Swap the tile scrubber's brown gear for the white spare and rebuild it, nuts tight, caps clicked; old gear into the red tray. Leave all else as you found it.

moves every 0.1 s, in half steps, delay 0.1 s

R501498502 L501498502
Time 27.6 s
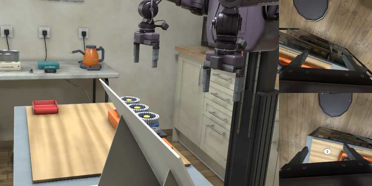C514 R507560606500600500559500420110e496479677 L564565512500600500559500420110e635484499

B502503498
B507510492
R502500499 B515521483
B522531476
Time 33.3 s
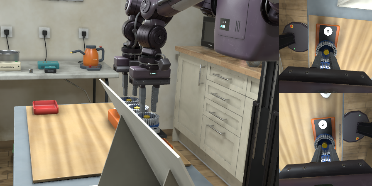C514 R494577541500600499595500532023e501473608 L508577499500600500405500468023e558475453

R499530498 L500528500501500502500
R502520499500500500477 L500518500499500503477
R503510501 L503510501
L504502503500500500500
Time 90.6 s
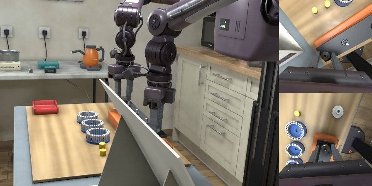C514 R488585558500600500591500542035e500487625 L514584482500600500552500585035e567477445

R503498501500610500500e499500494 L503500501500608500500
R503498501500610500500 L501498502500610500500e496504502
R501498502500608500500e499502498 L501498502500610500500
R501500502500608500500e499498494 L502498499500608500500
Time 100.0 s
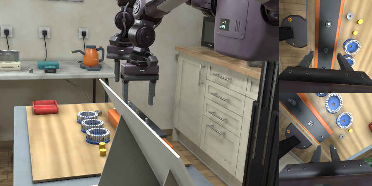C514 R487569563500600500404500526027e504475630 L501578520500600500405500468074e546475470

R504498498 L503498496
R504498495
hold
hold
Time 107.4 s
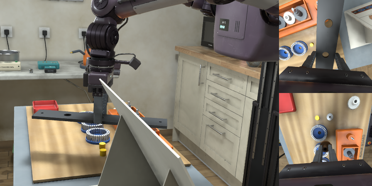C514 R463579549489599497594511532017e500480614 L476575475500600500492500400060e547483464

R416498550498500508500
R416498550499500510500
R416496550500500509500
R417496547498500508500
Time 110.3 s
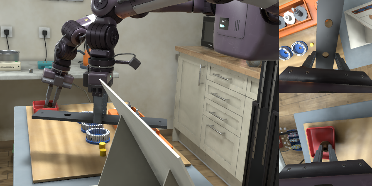C514 R418598576473596494591527531017e499500613 L476575476500600499492499400060e547483464

hold
hold
hold
hold
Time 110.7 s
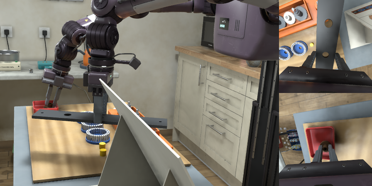C514 R418598576473596493591528531031e499500613 L476575476500600499492499400060e547483464

hold
hold
R504484500
R511470503502502499500
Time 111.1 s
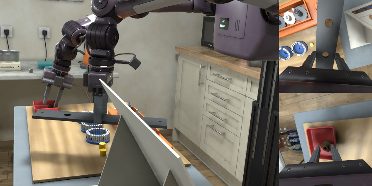C514 R418597576473596494591527531032e498499613 L476575476500600499492499400060e547483464

R546466509502502495500
R585472513501500490500
R605482518503500489500e511468567
R612494519503500489500e514474556
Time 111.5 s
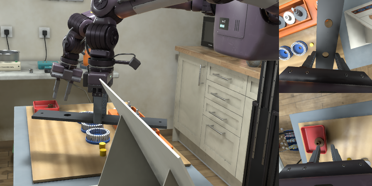C514 R433592579478598495593522531032e500492626 L476575476500600499492499400060e547483464

R613500520502500487500
R612500519501500486500
R612500519501500486500
R612500519504500486500
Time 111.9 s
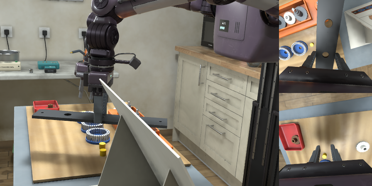C514 R457592583488599497594513531032e505489640 L476575476500600500492500400060e547483464

R612500519504500486500e516496534
R610500518502500487500e516496530
R590502515502500487500
R565504510502500487500
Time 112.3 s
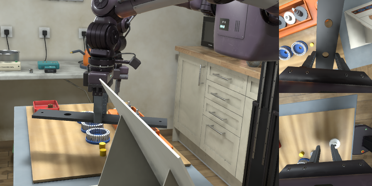C514 R479592588496600499595504532032e509488648 L476575476500600499492499400060e547483464

R532502505502500492500
hold
R504498498
hold
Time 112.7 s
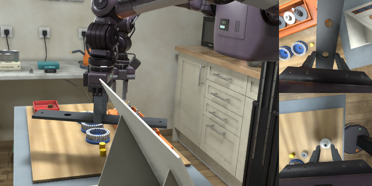C514 R483593588500600500595500532032e509489649 L476575476500600499492499400060e547483464

R504502498
R504520498
R504538498
R504536498
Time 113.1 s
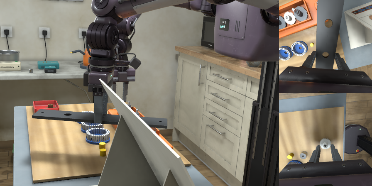C514 R483597588500600500595500532032e509491647 L476575476500600499492499400060e547483464

R502520499500500500468
R502508499
R504502500
R504500500
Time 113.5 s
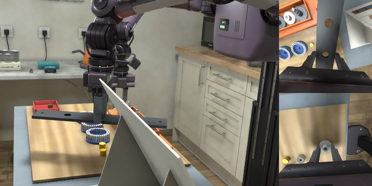C514 R483600588500600500595500532020e508492647 L476575476500600499492499400060e547483464

hold
hold
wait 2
R503488501
R504472498
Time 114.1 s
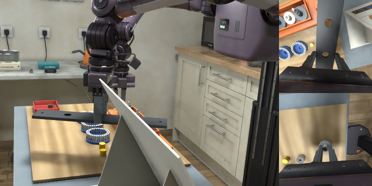C514 R484600588500600500595500532017e508492647 L476575476500600499492499400060e547483464

R504440486
R507414471e498462492
R515416448e487460473
R520430428e477470449
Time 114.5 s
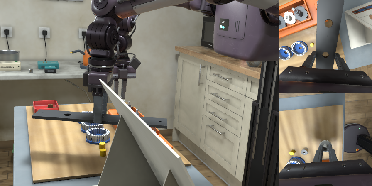C514 R484586584500600500595500532017e508485646 L476575476500600499492499400060e547483464

R522450415e471478434
R523462408e471482420
R525474403e475470411
R526482402e479474407
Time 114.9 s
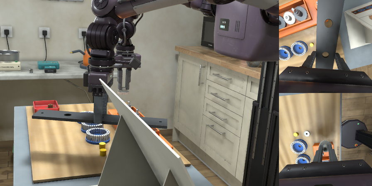C514 R489576564500600500595500532017e502480629 L476575475500600499492499400060e547483464

R526486402e484490407
R528494401e487502405
R526504402e492512402
R523514408e498516408
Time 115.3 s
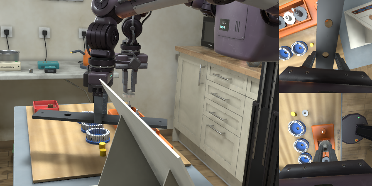C514 R495574542500600501595499532017e500479608 L476575475500600499492499400060e547483464

R517526439e501520434
R509530470e501518463
R505520493e500512487
Re500506496
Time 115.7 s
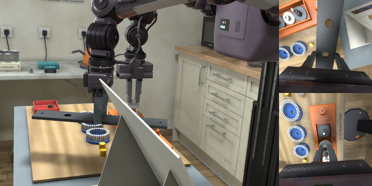C514 R498580530500600501595499532017e500482598 L476575475500600500492500400060e547483464

hold
R501498502
R501500502
R501512502
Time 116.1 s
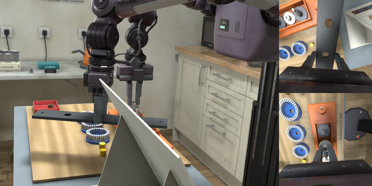C514 R498580530500600500595500532017e500482599 L476575475500600500492500400060e547483464

R501524502
R503526501
R504524503498500501500
R502522504
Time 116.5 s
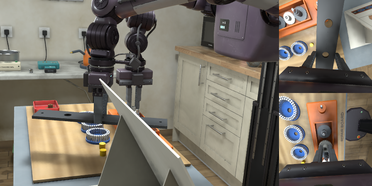C514 R498585530500600500595500532017e500485598 L476575475500600500492500400060e547483464

R503526501
R503520501
R503514501
R503506501
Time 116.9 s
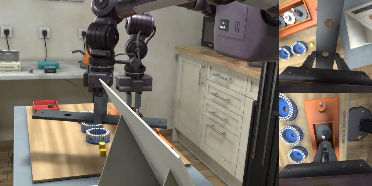C514 R497590530500600500595500532017e500488597 L476575475500600500492500400060e547483464

hold
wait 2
R503500501500500500510
hold
hold
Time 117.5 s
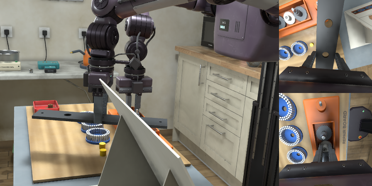C514 R497590530500600500595500532017e500488597 L476575475500600500492500400060e547483464

hold
hold
hold
R501488502
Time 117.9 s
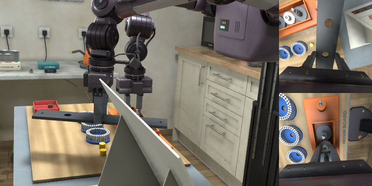C514 R498591530500600500595500532027e500488597 L476575475500600500492500400060e547483464

R502472504
R502460504
R499456507
R495456516500500500513 L509496513
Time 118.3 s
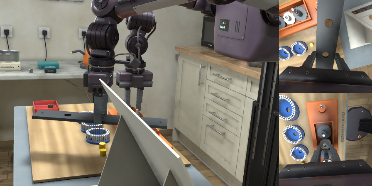C514 R497583531500600500595500532027e500484599 L476575475500600500492500400060e547483464

R492460523 L520498532
R489466531e502476524 L534498554500504500500
R488472536 L544498572500510500500
R486476537 L547496579500516500500
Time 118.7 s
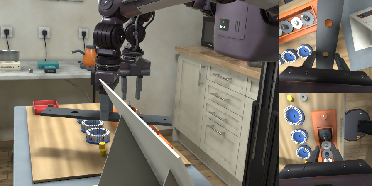C514 R494576537500600500595500532040e500479606 L482575486500600499488499401060e549482462

R484480538 L547496582502518499500
R483484541 L546498580502516499500
R483488544 L547500579500516500500
R483490544 L548498581500518500500e488496520
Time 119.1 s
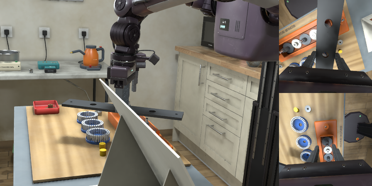C514 R490572546500600499595500532040e500477615 L492575504499600500476500403060e549482462

R484490543 L548498581500518500500e487490525
R483492541 L542502568500518500500e486490528
R482494542 L530512547502518499500e487496525
R482496542 L518514524502538499500e490500519
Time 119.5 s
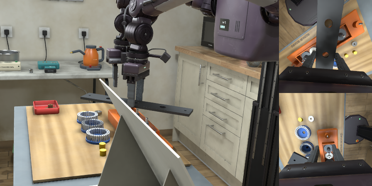C514 R486571555500600499595500532040e502476623 L500577519500600500462500407060e546480467

R482496539 L507506510500574500500e494492515
R482496542 L503498501500600500500e497480515
R482496546 L502496499500606500500
R486498537 L504498498500580500500
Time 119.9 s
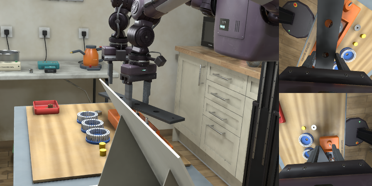C514 R481570565500600499595500532040e504476631 L501578520500600500412500453060e546476470

R495498516 L504498498500536500500
R501498502 L504498498500508500500
hold
hold
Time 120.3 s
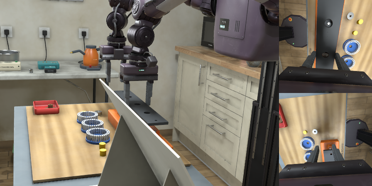C514 R480570567500600499595500532040e504476633 L501578520500600500405500468060e546475470

L503496501
Le499492507
L503496501
hold
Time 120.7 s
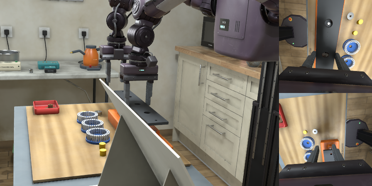C514 R480570567500600500595500532040e504477633 L501577520500600500405500468060e546474471

hold
R502498499500454500500e500488491 L503514496501502502500
R502498499500406500500 L504530495
R504498498500392500500 L504530495
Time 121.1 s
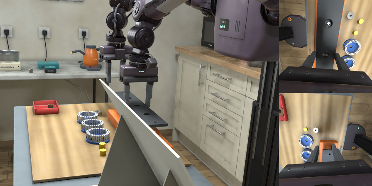C514 R480570567500600499578500563040e505474632 L501581520500600500405500468060e545476471

R504498500500392500500e502480487 L504522498
R503498501501392502500 L502518499
R504498498501392502500 L504514498
R504498498500390500500 L504512498
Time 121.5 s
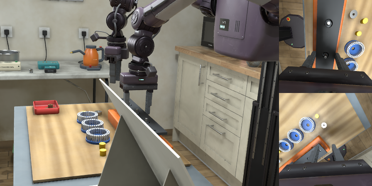C514 R480570567500600500507500600040e505470630 L501586520500600500405500469060e544478471

R502498499500398500500e499498494 L504510498
R503498501500438500500 L502506499
R504498500500480500500 L502500499
hold
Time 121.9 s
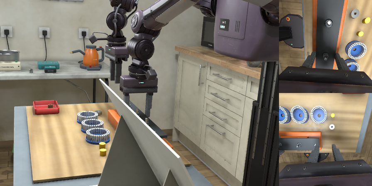C514 R480570567500600500459500591040e506470630 L501587520500600500405500469060e544480471

R502498499
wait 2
R502500499
hold
R502498499
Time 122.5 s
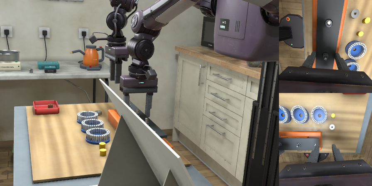C514 R480570567500600500459500591040e505470630 L501587520500600500405500469060e544480471

hold
hold
L504500498500500500514
hold
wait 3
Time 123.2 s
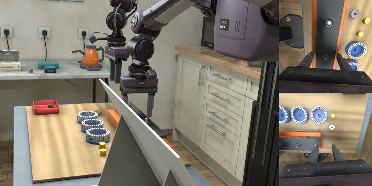C514 R480570567500600500459500591040e506470630 L501587520500600500405500469074e544480471

hold
R490502503 L503490501
R468506508 L503478501
R451524511500492500500e487528489 L498470483500492500500
R445550512500478500500e481544481 L491470457500480500500
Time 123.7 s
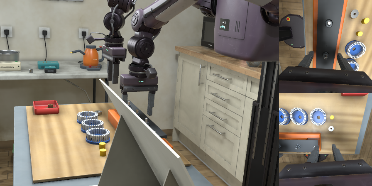C514 R475571568500600500458500591040e504472629 L501584519500600500405500468074e545478470

R452574512500470500500e480556479 L484478436500472500466
R467588506501468502500e480562476 L480490422500470500500
R486584503499468503500 L482498416500470500500
R496566500499468503500 L482498416500470500500
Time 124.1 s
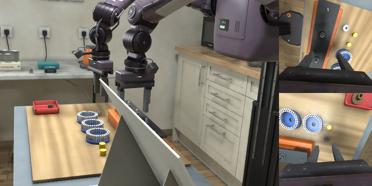C514 R465589570501600500439500579040e501484625 L497581505500600500414500449062e550477462

R502540499499450503500e493530483 L483500418500470500500
R503516501498420501500e497518495 L481506419500470500500
R503502501500400500500e498506492 L483526430500470500500
R503498501500392500500e498506492 L489552449500470500500
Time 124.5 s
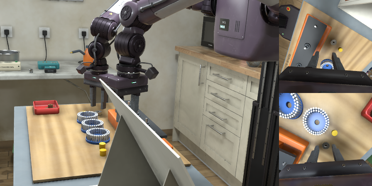C514 R465597570500600500409500541040e500487624 L492582487500600500428500430040e553480457

R502498499500390500500 L495564469498470501500
R503500501500390500500e498502492 L499560485498470501500
R503498501500416500500 L500540496500478500500
R504498503500462500500 L502516499
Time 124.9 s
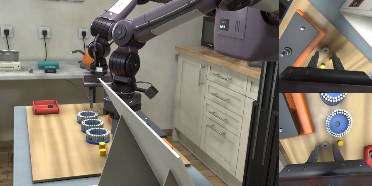C514 R465597570500600500407500462040e500487623 L491595481500600500446500416040e551489457

L503500501499498503500
hold
R502498499500500500500 L503498501500500500500
hold
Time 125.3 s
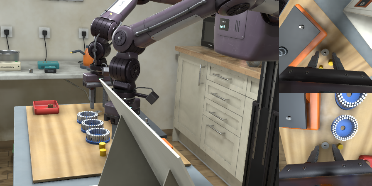C514 R465596570500600500411500454040e500486623 L491596481499600500448500415040e551489457

hold
hold
hold
L504498498
hold
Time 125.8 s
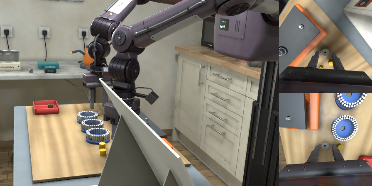C514 R465597570500600500411500453040e500487623 L491596481500600500448500415040e551489457

R503498501
hold
hold
R503516501 L503516501
R504530503 L503532501
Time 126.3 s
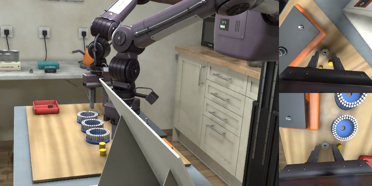C514 R465598570500600500411500454040e500487623 L491598480500600500448500415040e551490457

R504530503 L503532501
R501518502500500500477 L501520502500500500477
R503510501 L503510501
hold
